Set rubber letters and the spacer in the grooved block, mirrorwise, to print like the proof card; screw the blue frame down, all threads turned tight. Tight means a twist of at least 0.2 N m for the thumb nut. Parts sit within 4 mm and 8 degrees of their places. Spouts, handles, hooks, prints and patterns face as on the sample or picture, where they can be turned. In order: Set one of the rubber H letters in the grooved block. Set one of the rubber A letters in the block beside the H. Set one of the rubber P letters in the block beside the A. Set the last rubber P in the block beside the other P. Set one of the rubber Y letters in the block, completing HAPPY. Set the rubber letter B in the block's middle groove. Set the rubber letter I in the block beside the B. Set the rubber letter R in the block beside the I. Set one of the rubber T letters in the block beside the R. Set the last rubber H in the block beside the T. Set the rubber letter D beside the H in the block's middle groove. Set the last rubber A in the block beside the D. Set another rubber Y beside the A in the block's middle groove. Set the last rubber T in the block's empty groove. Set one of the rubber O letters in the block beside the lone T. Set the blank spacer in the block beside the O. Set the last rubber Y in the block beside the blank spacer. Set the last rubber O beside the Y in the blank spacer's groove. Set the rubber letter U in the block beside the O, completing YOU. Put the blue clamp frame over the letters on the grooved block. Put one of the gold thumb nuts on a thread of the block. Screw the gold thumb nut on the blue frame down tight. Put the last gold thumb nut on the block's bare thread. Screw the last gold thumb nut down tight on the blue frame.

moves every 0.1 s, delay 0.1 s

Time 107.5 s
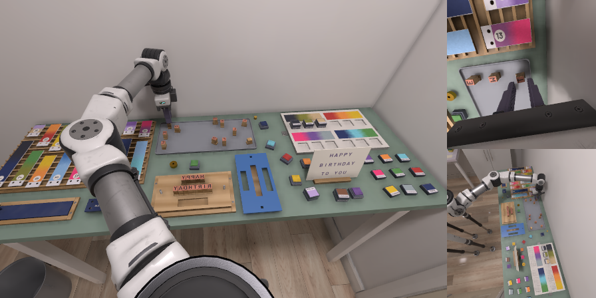C548 R442634407500600500483500599025e435575318 E487548

R500512499
R500512500
R500509500
R500505500500500500484
hold
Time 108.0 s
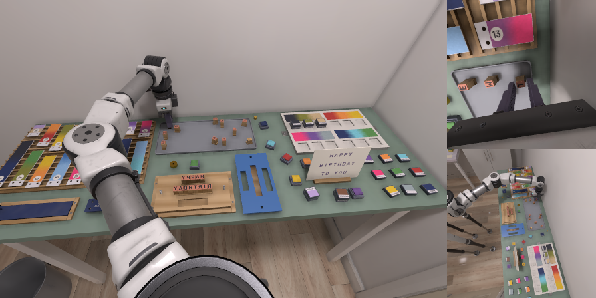C548 R442640407500600500483500599025e435577317 E487548

hold
hold
hold
hold
R500499500
R500490500500500500493
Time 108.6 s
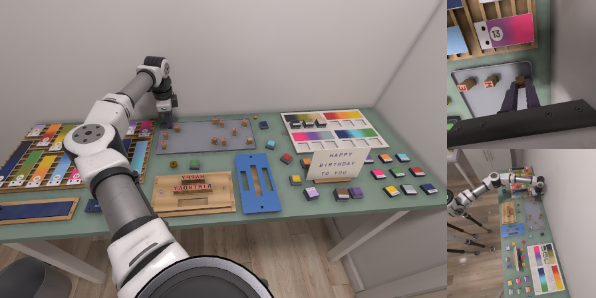C548 R442640407500600500483500599016e435578317 E487548

R500481500
R500477498
R501478496500499500500
R504486491500493499500
R508494484500483499500
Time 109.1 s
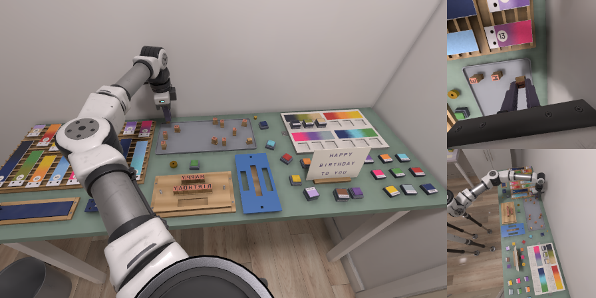C548 R442631406500600500482499598016e434573316 E487548

R513498471499469499500e477499477
R519498459499457499500
R522498452499451499500
R523497451499449499500
R523498450499447499500
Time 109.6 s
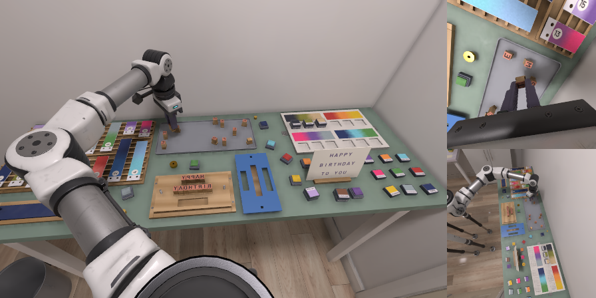C548 R450629389500600501429500570016e422571304 E487548

R523499449500446499500
R523499448500445499500
R524499448499445499500e487491473
R524500449499445499500
R523501449499445499500
